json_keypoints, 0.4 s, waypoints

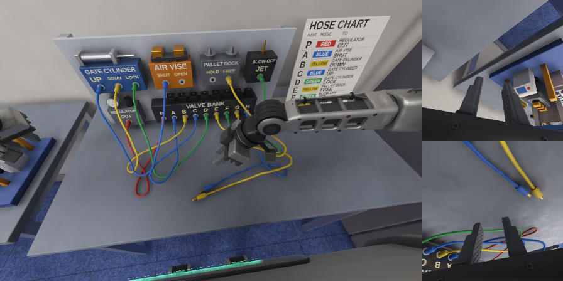R 373 -64 98, 14 48 -86, -96 29 0, 31. L 430 451 180, 41 29 -87, -57 82 0, 30. Base. Head -7 52. Camera 114 -9 514, 61 -8 -79, -12 -99 0
{"right": {"points": [355.8, -121.4, 201.3, 397.4, -71.0, 97.5, 348.8, -56.5, 97.5]}, "left": {"points": [380.7, 416.1, 283.8, 415.4, 471.2, 179.9, 444.3, 429.9, 179.8]}, "base": [0.0, 0.0, 0.000], "head": [-0.122, 0.907]}

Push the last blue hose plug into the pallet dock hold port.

{"right": {"points": [351.6, -117.1, 190.4, 364.9, -53.1, 86.7, 315.2, -63.1, 86.5]}, "left": {"points": [381.0, 416.2, 283.6, 415.7, 471.3, 179.7, 444.6, 429.9, 179.6]}, "base": [0.2, 0.0, 0.000], "head": [-0.123, 0.904]}
